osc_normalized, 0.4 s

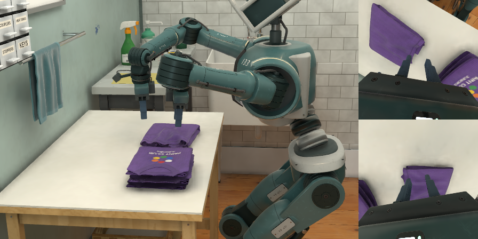R 477 -31 873, 0 -16 -99, 20 -97 16, 36. L 346 44 874, 12 -24 -96, -21 94 -26, 36. Base. Camera 89 1783 1406, 14 -95 -29, -99 -14 -2

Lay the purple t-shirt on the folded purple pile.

[0.016, -0.291, -0.019, 0.119, -0.008, 0.326, 0.21, 0.090, 0.001, -0.015, -0.016, 0.154, 0.296, 0.20, 0.000, 0.000, 0.000]
